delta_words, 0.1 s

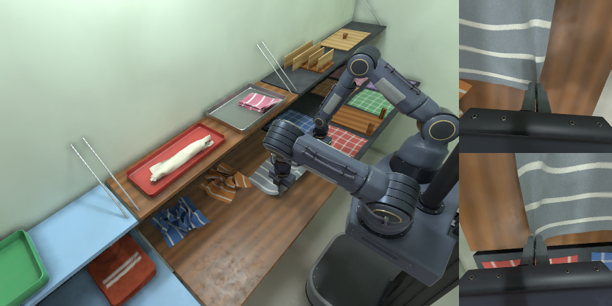R 359 954 960, 0 100 0, -72 0 69, 2. L 145 952 736, 0 100 1, 73 1 -69, 2. Base. Camera 1013, -7 69 73, 100 10 0

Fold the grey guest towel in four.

R right 14 up 17 near 13 tipaway 0 close 1 L right 14 up 16 near 13 tipaway 0 close 2 B500500500
